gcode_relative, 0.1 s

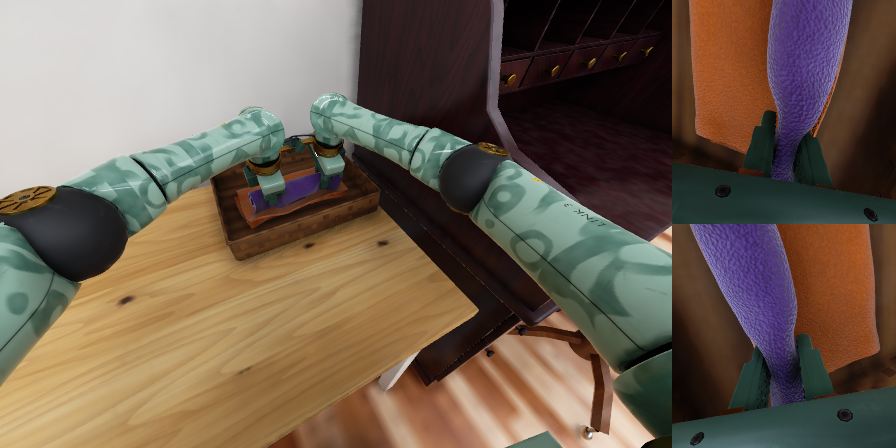R 743 -115 851, 32 8 -94, 92 19 33, 24. L 707 20 849, 32 5 -95, -93 -19 -32, 16. Base. Head -14 46. Camera 206 -20 1238, 68 -17 -72, -25 -97 0

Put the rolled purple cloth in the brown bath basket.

T1 G91 G1 X-5.7 Y-1.3 Z-3.2 A-0.3 B1.5 C0.0 S23.3
T2 G91 G1 X-5.8 Y-0.9 Z-3.5 A-0.3 B1.6 C0.0 S15.1
